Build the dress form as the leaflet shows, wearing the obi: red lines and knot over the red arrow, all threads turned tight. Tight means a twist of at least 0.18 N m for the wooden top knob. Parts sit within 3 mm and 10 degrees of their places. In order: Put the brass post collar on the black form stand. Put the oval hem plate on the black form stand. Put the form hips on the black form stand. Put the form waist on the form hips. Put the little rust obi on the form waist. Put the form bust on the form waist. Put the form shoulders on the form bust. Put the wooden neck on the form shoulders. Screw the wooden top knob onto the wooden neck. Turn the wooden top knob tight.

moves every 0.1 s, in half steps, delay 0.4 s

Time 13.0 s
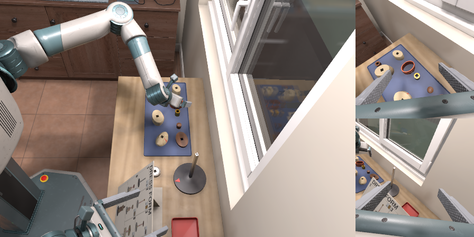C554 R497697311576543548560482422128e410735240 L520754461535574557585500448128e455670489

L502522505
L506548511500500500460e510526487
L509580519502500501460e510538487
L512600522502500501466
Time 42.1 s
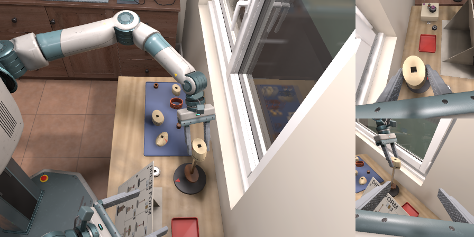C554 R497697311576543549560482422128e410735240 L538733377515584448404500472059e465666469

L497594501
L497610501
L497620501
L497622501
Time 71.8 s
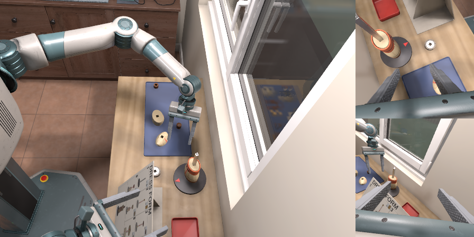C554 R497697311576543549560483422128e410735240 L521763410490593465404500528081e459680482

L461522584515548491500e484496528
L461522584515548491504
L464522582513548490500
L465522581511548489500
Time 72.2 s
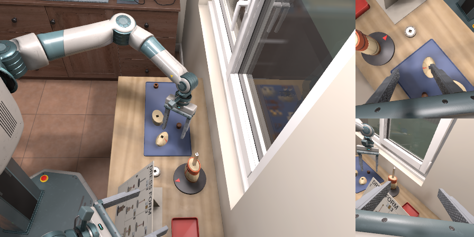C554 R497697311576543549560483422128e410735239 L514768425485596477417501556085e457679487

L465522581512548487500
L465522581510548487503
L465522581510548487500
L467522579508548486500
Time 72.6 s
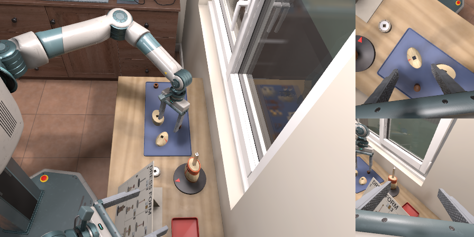C554 R497697311576543549560483422128e410735240 L508771436486598487432500574089e452678493

L470518568507542488500
L476514553504532491500
L484508533502520494500
hold
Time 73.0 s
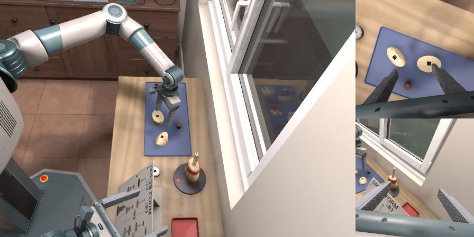C554 R497697311576543549560483422128e410735240 L502775451492600496457500591092e445679502

hold
hold
hold
L487516499500502500500e503500497
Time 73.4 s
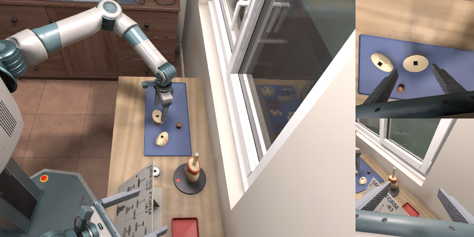C554 R497697311576543549560483422128e410735240 L500777456495600498468500595092e441679507

L479534498500504500500
L479558498
L486568497
L492568499
L496558498
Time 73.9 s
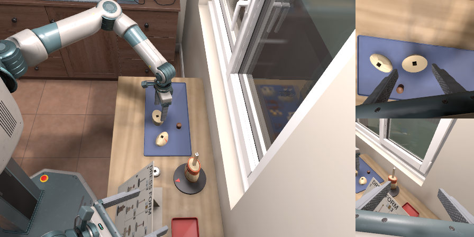C554 R497697311576543549560483422128e410735240 L499778456495600498469500595092e440679507

L498536499501500498500
L498518499
hold
hold
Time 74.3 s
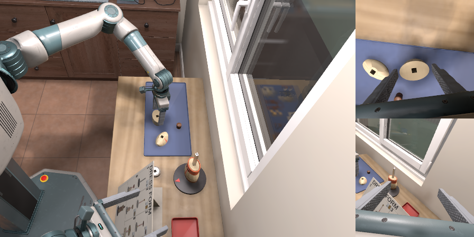C554 R497697311576543549560483422128e410735240 L497790456494600498470500595092e442684505

hold
L500498500500500500460
L500498500500500500460
L498496499500500500460
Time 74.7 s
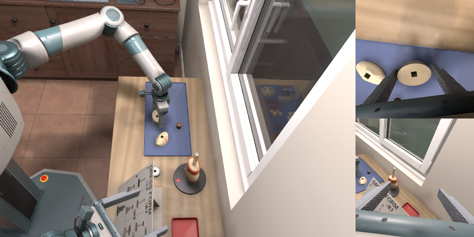C554 R497697311576543549560483422128e410735240 L497793456495600499470500595092e442686505

L498498499500500500490
L498492499500500500490
L498468499500500500490
L500440496500496500500
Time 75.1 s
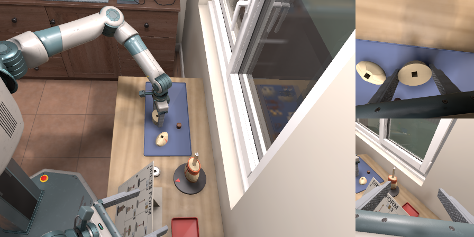C554 R497697311576543549560483422128e410735240 L497793456495600499470500595079e442686505

L503420486500484500500
L506418474500470500500
L510428465500458500500
L512444460500452500500e518472482
L513454458500450500500
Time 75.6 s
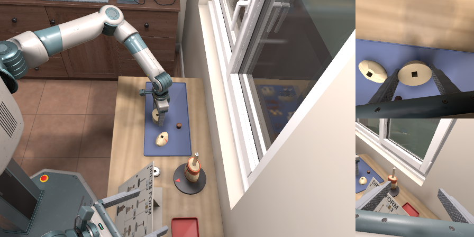C554 R497697311576543549560483422128e410735240 L498786455495600498468500595079e441683506

L514460456500450500500
L514460456500448500500
L514460456500448500500
L514460456500448500500
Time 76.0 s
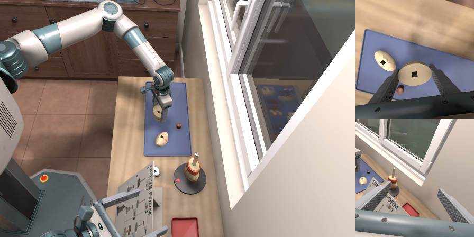C554 R497697311576543549560483422128e410735240 L499777450496600497448500586079e443678504

L514460456500448500500
L514460456500450500500
L513462458500450500500
L513462458500448500500
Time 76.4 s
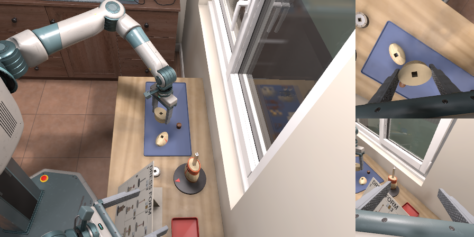C554 R497697311576543549560483422128e410735240 L502770442497600497424500565079e446675501

L513460458498448499500
L514460456498448499500e521476470
L515460459498448499500
L516460457500448500500
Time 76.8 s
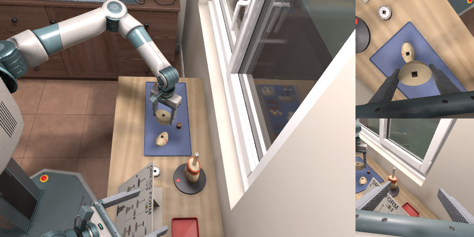C554 R497697311576543549560483422128e410735240 L505765436497600496410499544079e449673497

L515460459500448500500
L513460458500450500500
L513462458500450500500
L513460458500450500500
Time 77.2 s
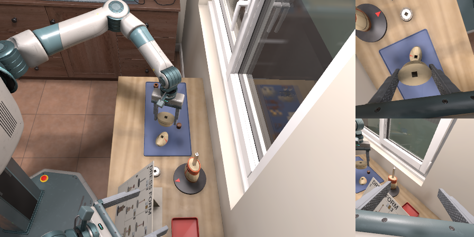C554 R497697311576543549560483422128e410735240 L508758429499600495401500512079e452669493

L514460456500448500500
L513460458500448500500
L513462458500448500500
L515462459501448498500
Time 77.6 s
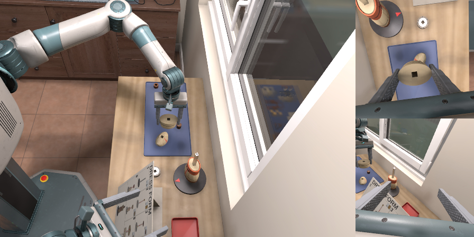C554 R497697311576543549560483422128e410735240 L511752422500600495401499483079e455666488

L515460459501448498500
L515460459500448500500e518472456
L513460458500448500500
L513462458500448500500
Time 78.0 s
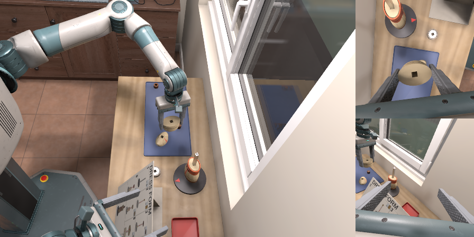C554 R497697311576543549560483422128e410735240 L513746415502600495410499456079e458662482

L513462458501450498500
L514462460498450499500
L512460460498450499500
L514460460498448499500
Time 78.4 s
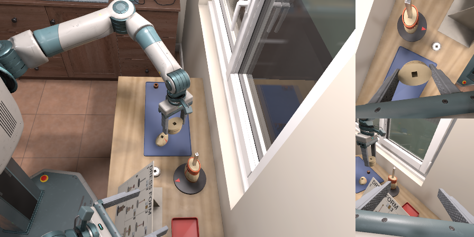C554 R497697311576543549560483422128e410735240 L516740408503600496427500431079e461658476

L513462458500448500500
L513466458500448500500
L514470456500448500500
L516476455501448498500
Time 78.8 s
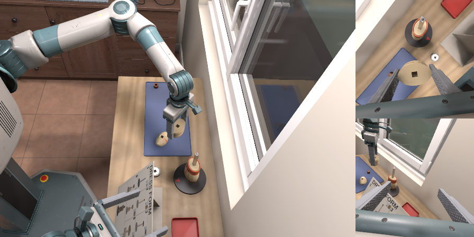C554 R497697311576543549560483422128e410735240 L518735403504600497446499416079e463654470

L517480453501448498500
L516486450501448498500
L517490449500448500500
L517494449500450500500e512494429
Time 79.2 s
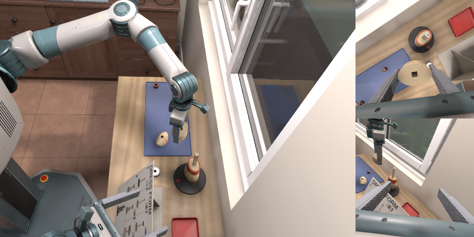C554 R497697311576543549560483422128e410735240 L521730396504600498473499404079e465651462

L517498449498450499500
L514498456499456497500
L510498465499466497500
L507496479501478498500
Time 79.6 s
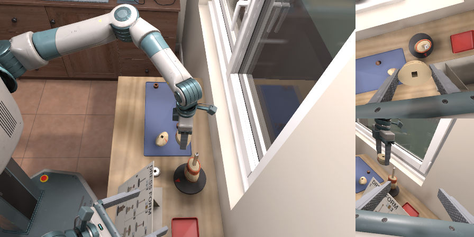C554 R497697311576543549560483422128e410735240 L524728387505600500502500400079e467650452

hold
hold
hold
hold
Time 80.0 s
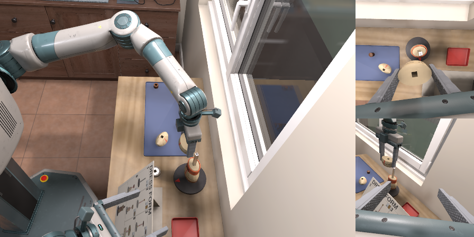C554 R497697311576543549560483422128e410735240 L527728380505600501525500403079e468649444

L519504497
L540510493
L551514491499498502500
L551514491
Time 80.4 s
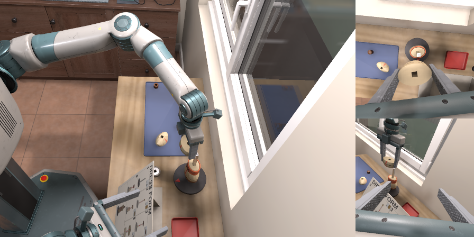C554 R497697311576543549560483422128e410735240 L527728379505600501528500404079e468649443

L535518495
L518524499
L506530502
L498534504
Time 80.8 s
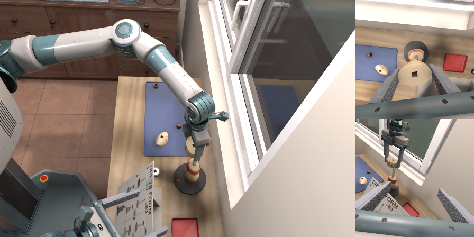C554 R497697311576543549560483422128e410735240 L535730378504600501529500404079e470653436

L497540503
L499548502
L499570502
L497588501
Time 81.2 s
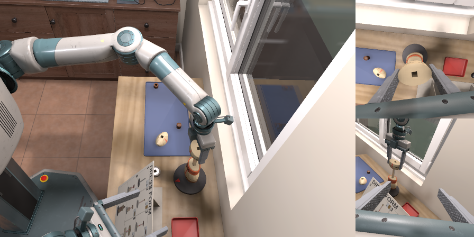C554 R497697311576543549560483422128e410735239 L537735378504600501529500404079e471656434

L497590503
L497576503
L499556502
L497540503
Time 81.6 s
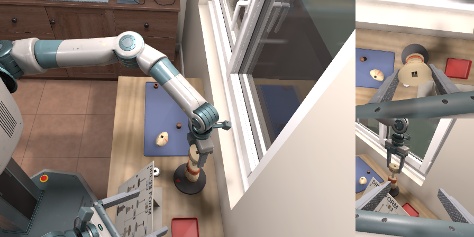C554 R497697311576543549560483422128e410735239 L537747378504600501529500404079e472662434

L497522501
hold
hold
hold
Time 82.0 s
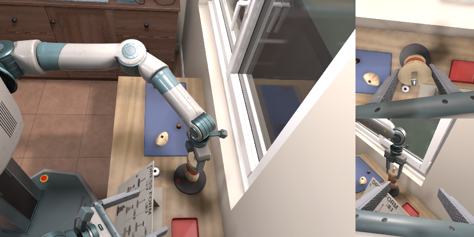C554 R497697311576543549560483422128e410735239 L537756378504600501529500404079e472668433

L497500501498500499517
hold
hold
L498498504500500500500
hold
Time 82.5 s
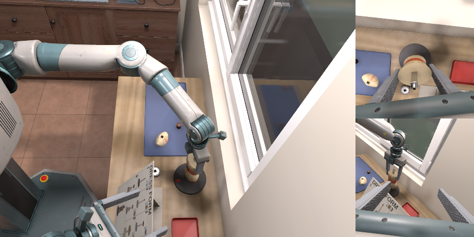C554 R497697311576543549560483422128e410735240 L537757378504600502529500404079e473669433

hold
hold
hold
hold
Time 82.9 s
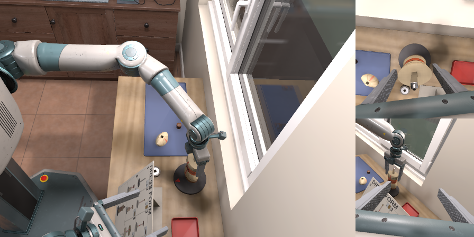C554 R497697311576543549560483422128e410735239 L537757378505600501529500404096e473669433

L497498503
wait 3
L495472502
L493442501
L485408505501498498500
L470392509502494496490
L441408521503486493500e482416553
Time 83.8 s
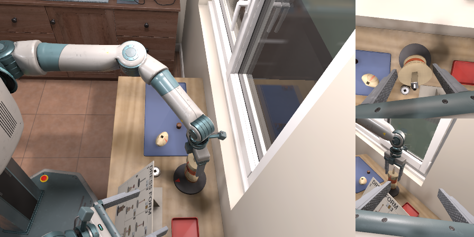C554 R497697311576543549560483422128e410735239 L537756378504600501529500404096e472669434

L411440532503478488492
L386472546506470485500
L374492554507466483493
L380510561509464482500
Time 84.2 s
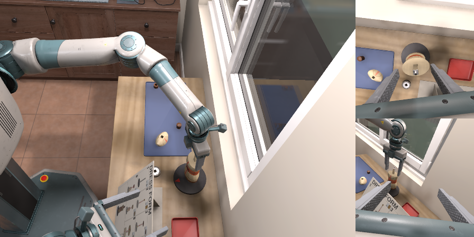C554 R497697311576543549560483422128e410735239 L533742379507600502532500405086e471658439

L393526571509462482497
L422550580512460481500
L451570588514458482500
L484588591515458485500
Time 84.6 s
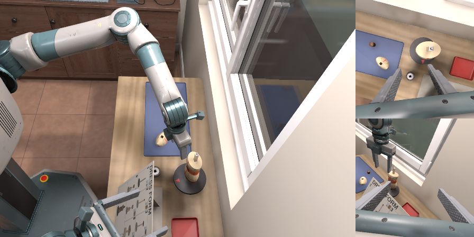C554 R497697311576542549560483422128e410735239 L513739387517598509550499413068e466646452

L510598591515462485500
L523602592516464487500e520584510
L522604593516464487500e518604518
L507602598516464487500e513616531
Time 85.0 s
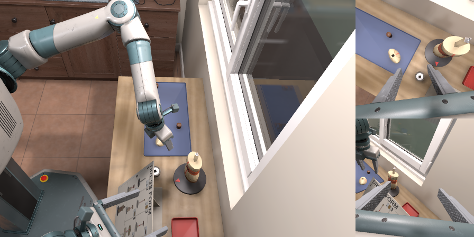C554 R497697311576543549560483422128e410735240 L505748399523595519566499425068e464645457

L491598600517464485500e505622541
L476580590516470487500e499598534
Re504502502 L469560574513476490500e496572524
L476536547509486495500
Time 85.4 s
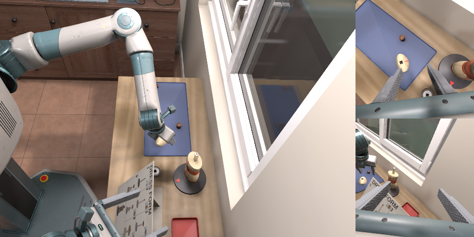C554 R497697311576543549560483422128e410735240 L509765413524592533580500440068e467660460

hold
hold
hold
hold
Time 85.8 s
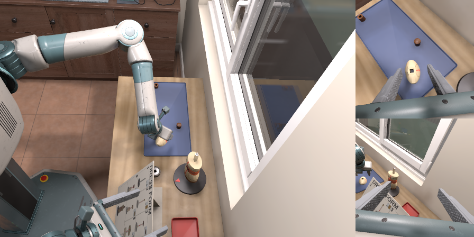C554 R497697311576543549560483422128e410735239 L505777426523587543588500453068e466672466

hold
hold
hold
L498498499
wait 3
L500518506e500528506
Re503502503 L501538513500502500500e495552513
L503560514e495564511
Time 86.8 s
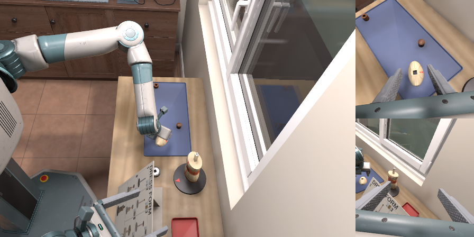C554 R497697311576543549560483422128e410735239 L504778427523587544589500454068e467673466

L502570510
L500568504
L497556501
L497534501
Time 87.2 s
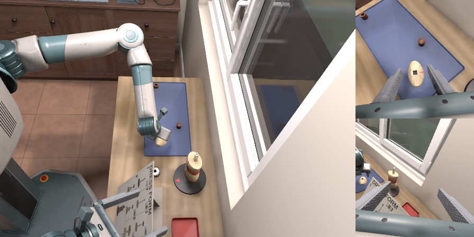C554 R497697311576543549560483422128e410735240 L505782428523587544588500453068e466679467

L497518501
hold
hold
hold
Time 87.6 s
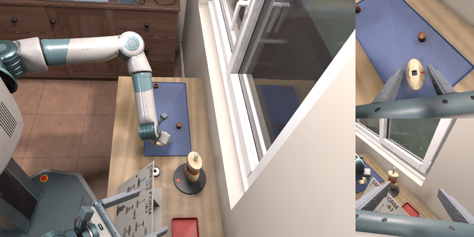C554 R497697311576543549560483422128e410735240 L505793429523587544588500453068e466686466

hold
L498498499500500500460
L498498499500500500460
L498498499500500500460
L499498502500500500490
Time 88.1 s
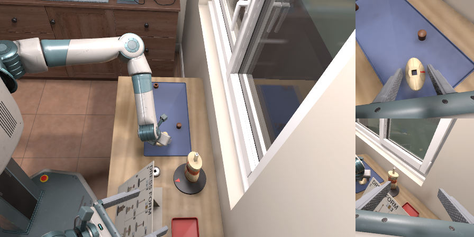C554 R497697311576543549560483422128e410735240 L505793429523587544588500453068e466687466

L499482502500500500490
L499456502500502500490
L502428496501510498500
L505414487500522500500e498438516
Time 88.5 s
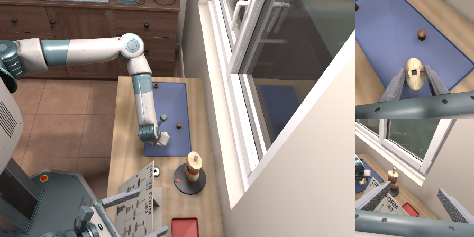C554 R497697311576543549560483422128e410735240 L505793428523587544588500453052e466687466

L511414479500534500500
L513428473500542500500
L514442471500548500500
L515450469500550500500
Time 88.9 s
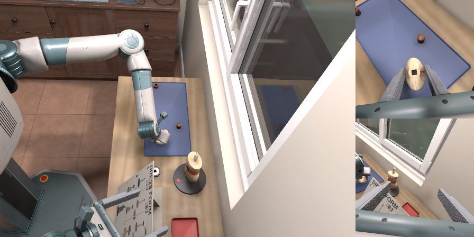C554 R497697311576543549560483422128e410735240 L506783427527587542585500447052e466681468

L515452469500552500500
L516452467500552500500e491460518
L516452467500552500500e490458520
L516452467500550500500e489460517
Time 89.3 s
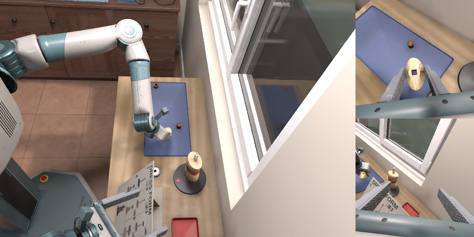C554 R497697311576543549560483422128e410735240 L508773423536587534568500426052e465673471

L513452469500550500500e486466523
L513452469498550499500e484466524
L512452466498552499500
L512452466498552499500
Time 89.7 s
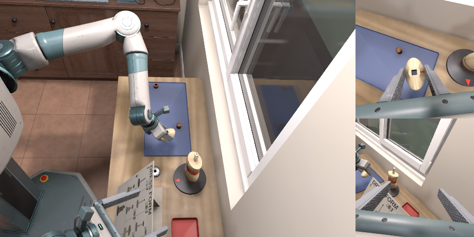C554 R497697311576543549560483422128e410735240 L511767418544587524547500412052e463666474

L510452465500552500500
L512452466500550500500
L512452466500550500500e483466519
L509452467500550500500e483468519
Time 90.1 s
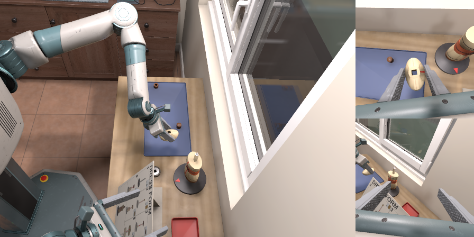C554 R497697311576543549560483422128e410735240 L514758412549587508517500401052e460661478

L509452467498552499500e482466517
L507452466500552500500
L509450467498552499500
L507452466500550500500
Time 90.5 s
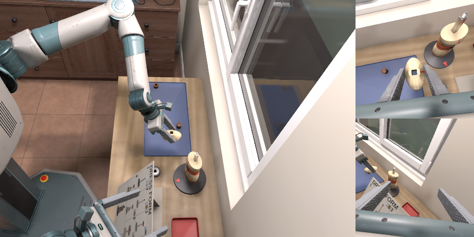C554 R497697311576543549560483422128e410735240 L516751406549587495489500401052e457655482

L507450468498550499500
L507452468500552500500
L507450468500552500500e493478501
L507452466500552500500e497484497
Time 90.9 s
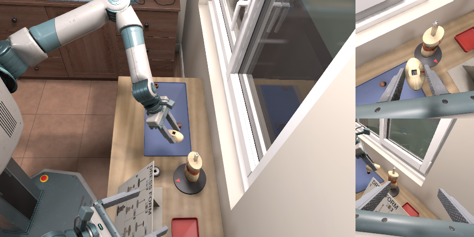C554 R497697311576543549560483422128e410735240 L517745402546587482464500407052e454650484

L506454466498552499500e500490496
L506456466498552499500e504504495
L506460464498552499500e510514491
L507466462500552500500e516526487
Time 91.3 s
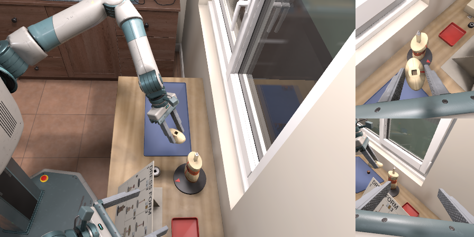C554 R497697311576543549560483422128e410735240 L519736396538587469436500423052e452647485

L509472458501552498500
L509480456501550498500
L509486458498546499500
L507492462498540499500
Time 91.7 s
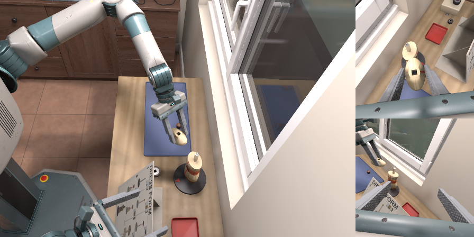C554 R497697311576543549560483422128e410735240 L520731391529587460419500441052e453647484

L505494472498530499500
hold
hold
hold
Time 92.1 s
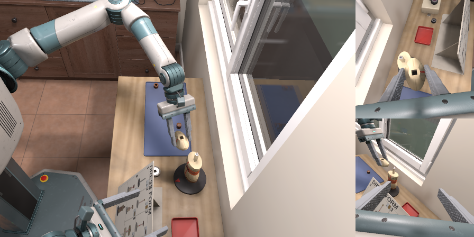C554 R497697311576543549560483422128e410735240 L522728383516587453406500467052e457653480

hold
hold
L516502493
L535504484
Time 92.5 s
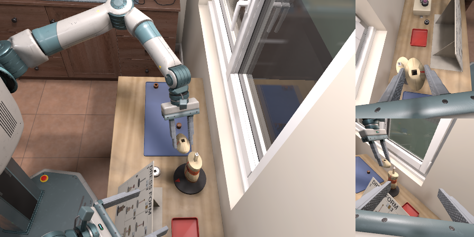C554 R497697311576543549560483422128e410735240 L523728382514587452404500471052e459655479

L556508474
L569510468
L566510471501500498500
L552508478
L531514489
